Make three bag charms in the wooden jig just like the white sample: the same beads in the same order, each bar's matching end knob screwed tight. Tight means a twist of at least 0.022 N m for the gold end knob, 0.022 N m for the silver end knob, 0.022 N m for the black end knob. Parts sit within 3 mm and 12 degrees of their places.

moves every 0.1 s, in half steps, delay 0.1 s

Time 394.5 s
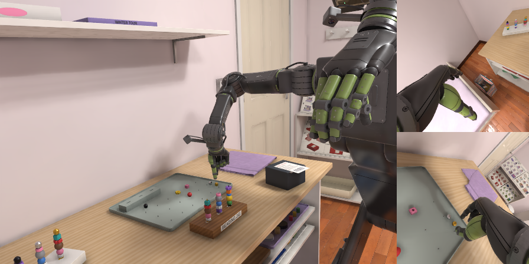C513 R509614548501600501525499597012t515528624i515566626m506543574r490540566l479539560e536527577 L549527365500600500586500552096t515512623i521394624m504394625r487393622l472396602e623529352

hold
R503500501
hold
hold
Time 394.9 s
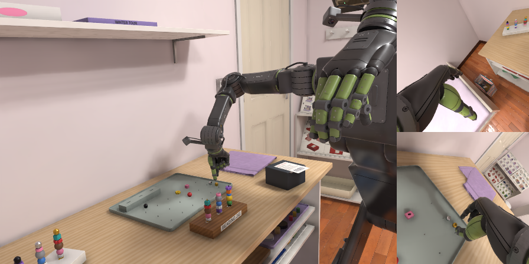C513 R509615549501600501528499596012t515528624i515566626m506543574r490540566l479539560e535527577 L549527365500600500586500552096t515512623i521394624m504394625r487393622l472396602e623529352

hold
hold
hold
R502496496
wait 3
R502510499
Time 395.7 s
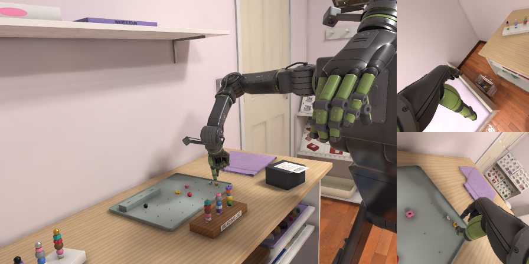C513 R509615548501600501528499596012t515528624i515566626m506543574r490540566l479539560e535527577 L549527365500600500586500552096t515512623i521394624m504394625r487393622l472396602e623529352

R502522499
R503528501
R503526501499502503500
R502522499
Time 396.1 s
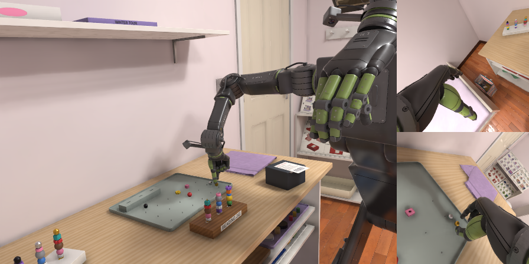C513 R509620548501600501528499596012t515528624i515566626m506543574r490540566l479539560e533529575 L549527365500600500586500552096t515512623i521394624m504394625r487393622l472396602e623529352

R502514499
hold
R503500501
hold
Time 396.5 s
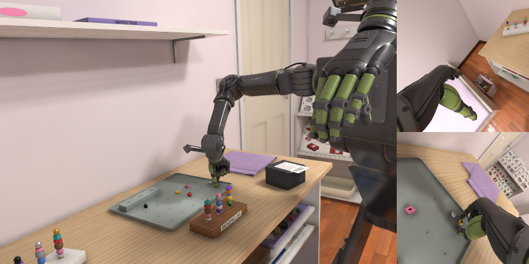C513 R509623548500600501528499596011t515528624i515566626m506543574r490540566l479539560e533529574 L549527365500600500586500552096t515512623i521394624m504394625r487393622l472396602e623529352

hold
Rt500505500i500494500
hold
Rt499505500i500493500
Rt500505500i501493500
Rt500505500i501493500
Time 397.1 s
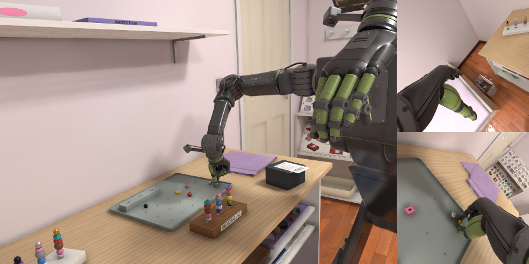C513 R509623549500600501528499596004t515533625i515560626m506543574r490540566l479539560e533529574 L549527365500600500586500552096t515512623i521394624m504394625r487393622l472396602e623529352

Rt500501500i501496499
Rt500505498i501492497m500500499r500501498l500500499
Rt501508497i502491496m501500497r500500497l500500497
Rt501510497i501491497
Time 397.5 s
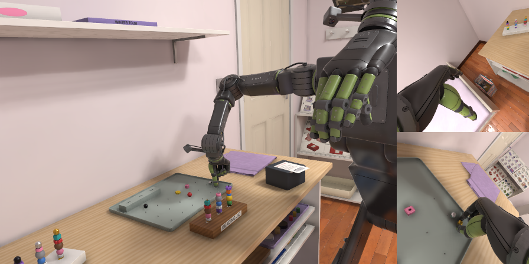C513 R509623548500600501528499596003t515533625i516558626m506543573r490540565l479539559e533529574 L549527365500600500586500552096t515512623i521394624m504394625r487393622l472396602e623529352

Rm500500497r500500497l501500497
Rm500500497r500500497l501501498
Rm500500497r500500497l501501498
Rm500500497r500500497l500500498
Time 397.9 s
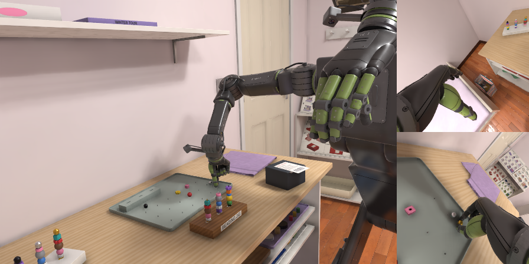C513 R509623548500600501528499596002t515534625i516558626m506543569r490540562l479540556e533529574 L549527365500600500586500552096t515512623i521394624m504394625r487393622l472396602e623529352

R502494499
R502488499m500500497r500501498l500501498
R500478493500494500500
R500468481500486500500
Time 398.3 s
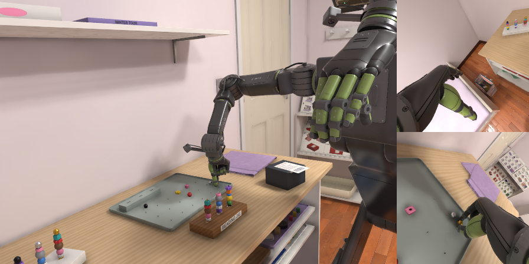C513 R509621548500600501528499596002t515534625i516558626m506544566r490540559l479540553e533529574 L549527365500600500586500552096t515512623i521394624m504394625r487393622l472396602e623529352

R497462462500476500500m500501499r500501499l500501499
R492458439500468500500
R488456415500460500500
R486454395500458500500r499501499e450490437
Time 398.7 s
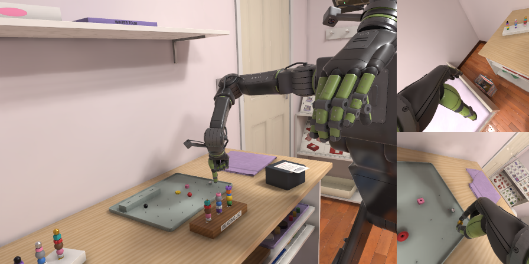C513 R508614538500600500508500600002t515534625i516558626m507545565r490541558l479542552e529528570 L549527365500600500586500552096t515512623i521394624m504394625r487393622l472396602e623529352

R484454385500458500500
R482454379501458502500
R485456379500460500500
R484458382500460500500
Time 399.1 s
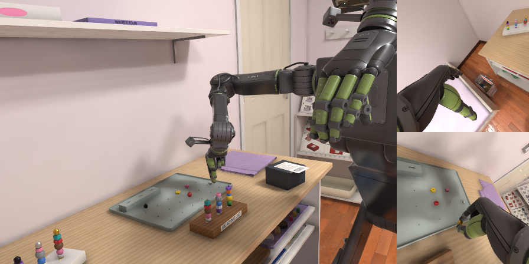C513 R504604513500600501477499597002t515534625i516558626m507545565r490542557l478542552e519525553 L549527364500600500586500552096t515512623i521394624m504394625r487393622l472396602e623529352

R481460381500458500500
R483462380500458500500e472470404
R485464386498458501500e479458404
R486472400498458501500
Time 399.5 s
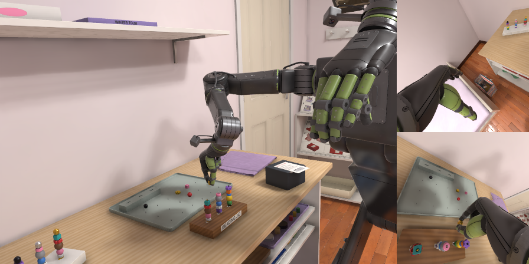C513 R500596487500600501448499586002t515534625i516558626m507545565r490542557l478542552e513519533 L549527364500600500586500552096t515512623i521394624m504394625r487393622l472396602e623529352

R489482419498460501500
R492490436498466501500
R494496457498472501500
R497504476500478500500
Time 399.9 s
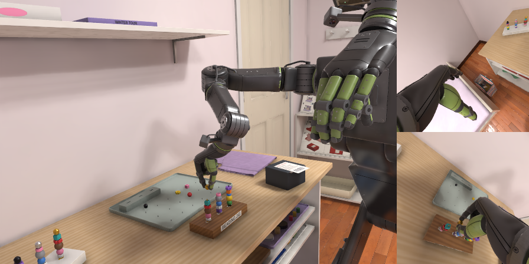C513 R498593470500600501427499568002t515534625i516558626m507545565r490542557l478542552e512517523 L549527364500600500586500552096t515512623i521394624m504394625r487393622l472396602e623529352

R499506491500486500500
R501504497
hold
hold
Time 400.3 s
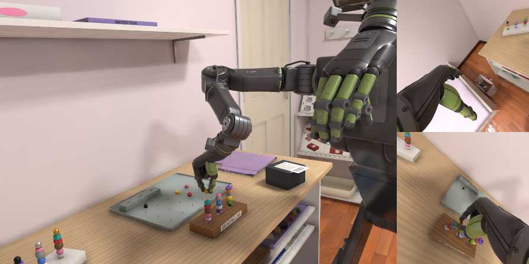C513 R497594468500600501422499562002t515534625i516558626m507545565r490542557l478542552e512518522 L549527364500600500586500552096t515512623i521394624m504394625r487393622l472396602e623529352

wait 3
R502498503
hold
R502498503
hold
hold
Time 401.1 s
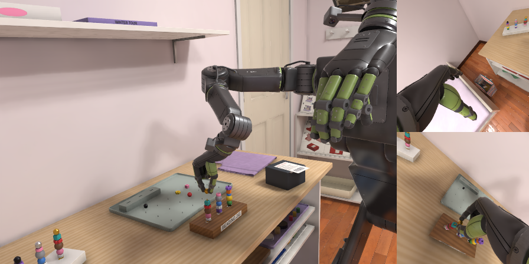C513 R497595468500600501422499562002t515534625i516558626m507545565r490542557l478542552e512518523 L549527364500600500586500552096t515512623i521394624m504394625r487393622l472396602e623529352

R501500502
R501502502
R501506502
R502508503
R502510503
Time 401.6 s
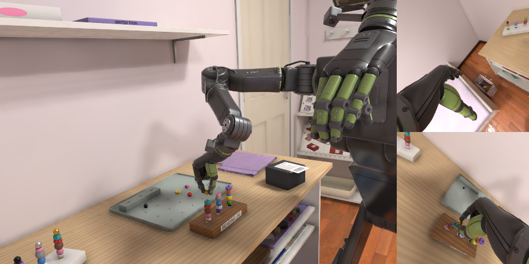C513 R497596469500600501422499562002t515534625i516558626m507545565r490542557l478542552e512518522 L549527364500600500586500552096t515512623i521394624m504394625r487393622l472396602e623529352

R502510503498500501500
R501508502
R501508502
R501508502
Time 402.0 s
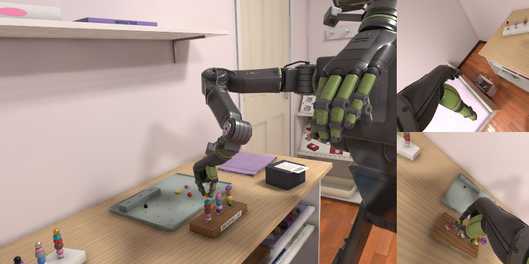C513 R497598469499600500422500562002t515534625i516558626m507545565r490542557l478542552e512520522 L549527364500600500586500552096t515512623i521394624m504394625r487393622l472396602e623529352

R501508502
R501508502
hold
R501498502
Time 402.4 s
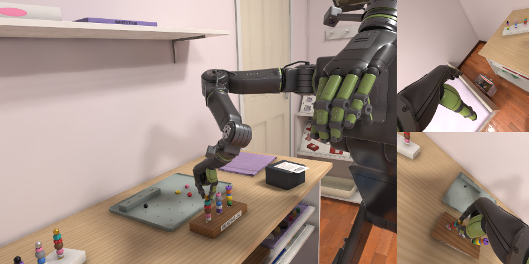C513 R497600469499600500422500562002t515534624i516558626m507545565r490542557l478542552e512521522 L549527364500600500586500552096t515512623i521394624m504394625r487393622l472396602e623529352

hold
R501498502
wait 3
Rt501508498i501492498
Rt500500499i500500499m500500502r500500501l500500501
Rt500495500i500505500m500500503r500499502l500499502
Rt497496500i502504500m500500503r500499503
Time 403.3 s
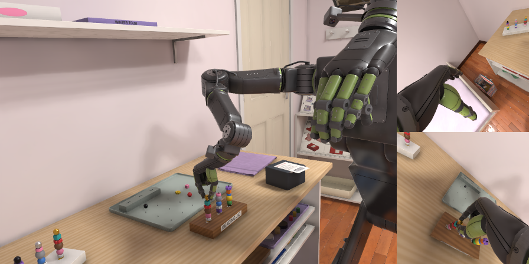C513 R497600469500600500422500562005t515532624i516559626m507545567r490542558l478541553e512520522 L549527364500600500586500552096t515512623i521394624m504394625r487393622l472396602e623529352

R503498501t493498500i506502500m500500502l501499502
Rt490503500i510497500m500500502r500500502l501500502
Rt490506500i510495500m500500502r500500502
Rt495507500i506494500
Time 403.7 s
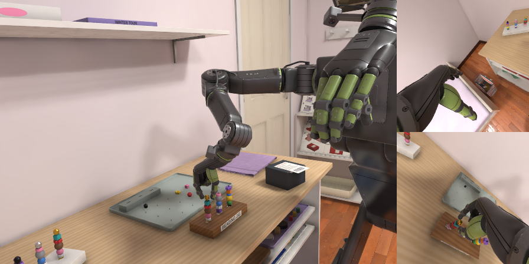C513 R497600469500600500422500562005t505532625i526559626m507545569r490541561l479541555e512520522 L549527364500600500586500552096t515512623i521394624m504394625r487393622l472396602e623529352

Rt501507500i500493499m500500501r500500501l500500501
Rt506508499i495491498m500500501r500500501
Rt507508499i494491498
Rt507505500i496495499m500500501
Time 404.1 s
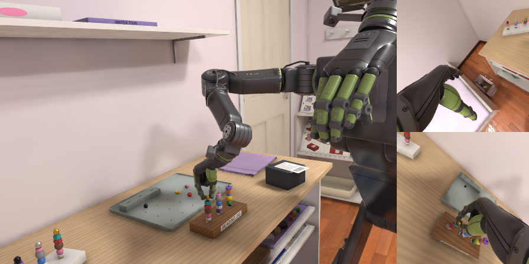C513 R497600469500600500422500562000t505538624i524554626m507545571r490541563l478541556e512520522 L549527364500600500586500552096t515512623i521394624m504394625r487393622l472396602e623529352

Ri497495498r500500501
Rt508505499l501500501
Rt508505498i497495497
Rt508506497i496494497
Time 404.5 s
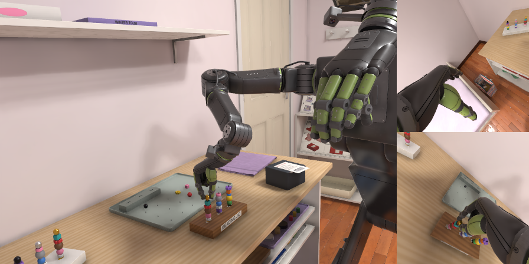C513 R497600469499600500422500562000t509536625i522556626m507545571r490541563l479541557e512520522 L549527364500600500586500552096t515512623i521394624m504394625r487393622l472396602e623529352

Rt508507497i496493497m500500501
Rt507508497i496493497
Rt507508498
hold
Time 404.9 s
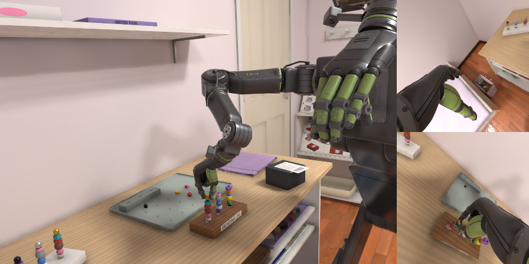C513 R497600469500600500422500562002t514534625i516558626m507545572r490541564l479541557e512520522 L549527364500600500586500552096t515512623i521394624m504394625r487393622l472396602e623529352

Rt502499500i500502500
R501498502t500496499i499505500
Rt499496499i500505500
Rt495497500i504502500
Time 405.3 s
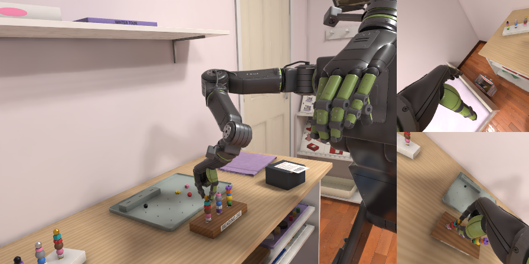C513 R497600469500600500422500562007t516531624i515561626m507545572r490541564l479541557e512521522 L549527364500600500586500552096t515512623i521394624m504394625r487393622l472396602e623529352

Rt490501500i509499500
Rt488505500i511495500
Rt491507500i508494500
Rt498507500i502493500
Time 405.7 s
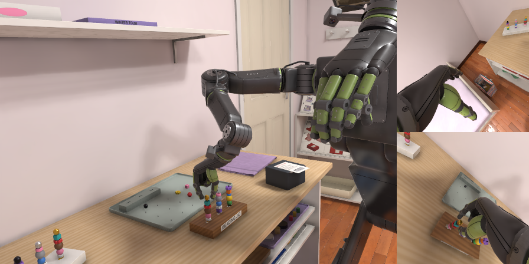C513 R497600469500600500422500562003t504533624i527558626m507545572r490541564l479541557e512521522 L549527364500600500586500552096t515512623i521394624m504394625r487393622l472396602e623529352

Rt504508500i497492499
Rt508509499i495491498
Rt508505499i496494498
hold
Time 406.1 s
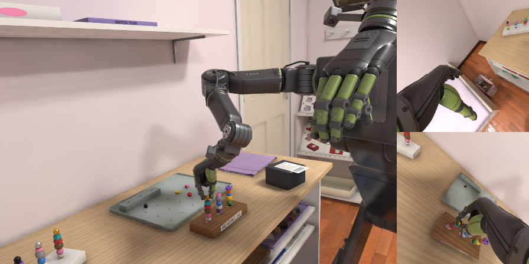C513 R497600469499600500422500562000t506538625i524554626m507545572r490541564l479541557e512520522 L549527364500600500586500552096t515512623i521394624m504394625r487393622l472396602e623529352

Rt507504499i497495498
Rt507505499i496495498
Rt508506498
Rt508506498i496494497
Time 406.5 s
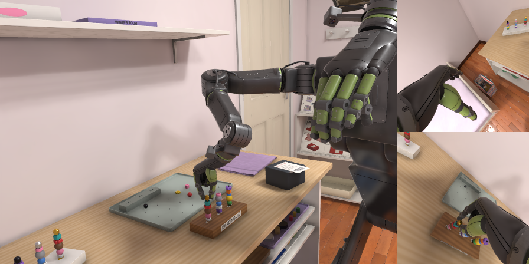C513 R497600469499600500422499562000t509535625i521556627m507545572r490541564l479541557e512520522 L549527364500600500586500552096t515512623i521394624m504394625r487393622l472396602e623529352

Rt508507498i497493497
Rt507508497i497493497
hold
Rt502499500i498501500
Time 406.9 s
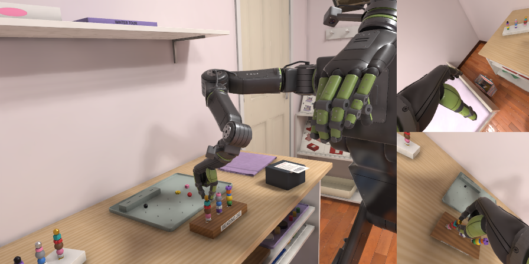C513 R497600469500600500422500562002t515534625i516558626m507545572r490541564l479541557e512521522 L549527364500600500586500552096t515512623i521394624m504394625r487393622l472396602e623529352

Rt501496500i499504500
Rt500495500i499505500
Rt497497500i502503500
Rt492500500i507501500
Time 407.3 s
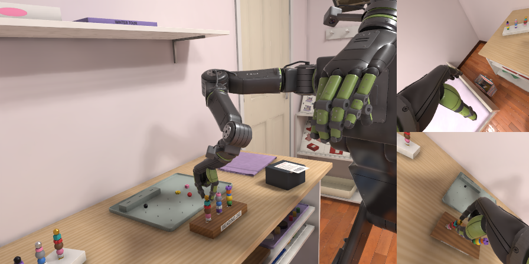C513 R497600469500600500422500562009t515530625i516562626m507545572r490541564l479541557e512521522 L549527364500600500586500552096t515512623i521394624m504394625r487393622l472396602e623529352

Rt489504500i511497500
Rt489506500i510495500
Rt495507499i505493499
Rt502508499i499492498
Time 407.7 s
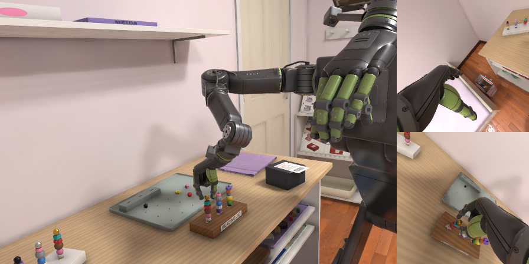C513 R497600469500600500422500562001t503535625i528557626m507545572r490541564l479541557e512521522 L549527364500600500586500552096t515512623i521394624m504394625r487393622l472396602e623529352

Rt507509499i495491498
Rt508506500
Ri496495499
Rt507504499
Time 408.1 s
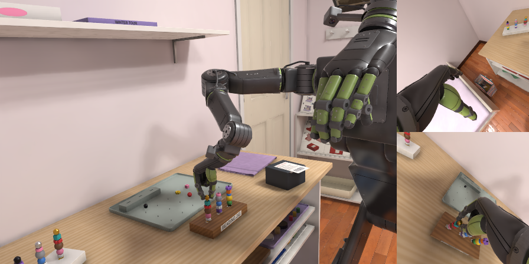C513 R497600469499600500422499562000t507538625i524555626m507545572r490541564l479541557e512520522 L549527364500600500586500552096t515512623i521394624m504394625r487393622l472396602e623529352

Rt507505499i496494498
Rt507505498i496494497
Rt508506498i496494497
Rt508507497i497494497
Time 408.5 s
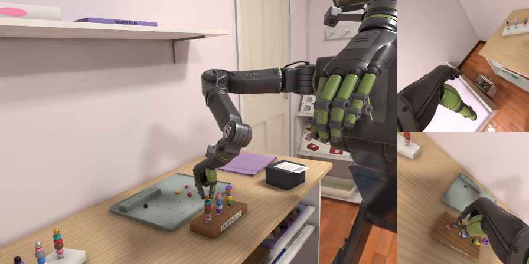C513 R497600469499600500422499562001t510535625i520556626m507545572r490541564l479541557e512520522 L549527364500600500586500552096t515512623i521394624m504394625r487393622l472396602e623529352

Rt508508497i497493497
hold
Rt503500500i499500500
Rt501498500i500503500
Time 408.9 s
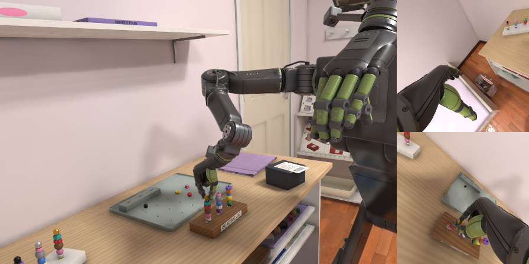C513 R497600469499600500422499562003t516533625i516558626m507545572r490541564l479541557e512521522 L549527364500600500586500552096t515512623i521394624m504394625r487393622l472396602e623529352

Rt500496500i499505500
Rt498497500i500504500
Rt494498500i505502500
Rt489502500i509498500
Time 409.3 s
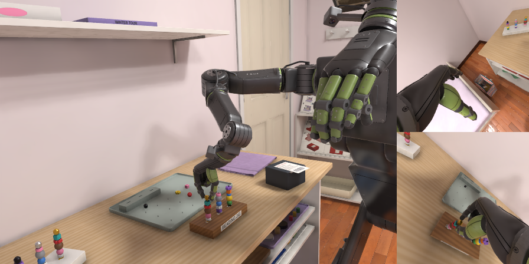C513 R497600469500600500422500562009t514530625i517562626m507545572r490541564l479541557e512521522 L549527364500600500586500552096t515512623i521394624m504394625r487393622l472396602e623529352

Rt488505500i511495500
Rt493507500i507494500
Rt500508499i502493499
Rt505509499i496491498
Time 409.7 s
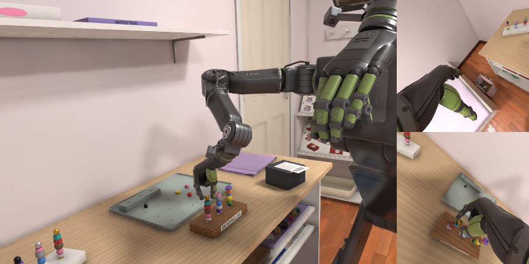C513 R497600469500600500422500562000t504536625i527556626m507545572r490541564l479541557e512521522 L549527364500600500586500552096t515512623i521394624m504394625r487393622l472396602e623529352

Rt508509499i495491498
Rt507504500i496494499
Rt507504499i497495498
Rt508504499i497495498
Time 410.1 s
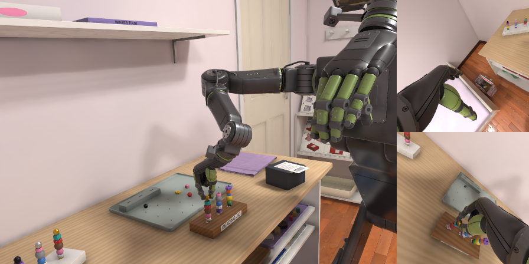C513 R497600469499600500422500562000t506537625i524554626m507545572r490541564l479541557e512520522 L549527364500600500586500552096t515512623i521394624m504394625r487393622l472396602e623529352

Rt508505498i496495497
Rt509506498i496495497
Ri496494497
Rt508508498i497493498
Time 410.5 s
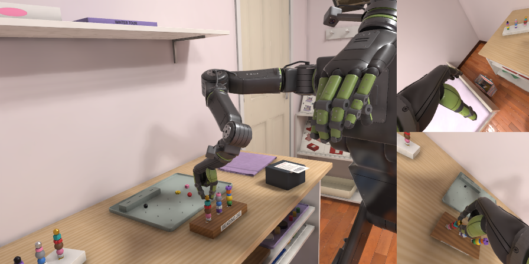C513 R497600469500600500422500562001t511535625i519557626m507545572r490541564l479541557e512521522 L549527364500600500586500552096t515512623i521394624m504394625r487393622l472396602e623529352

hold
Rt506509497i499492498
Rt502499499i499501499
R501500502t501496499i499504499
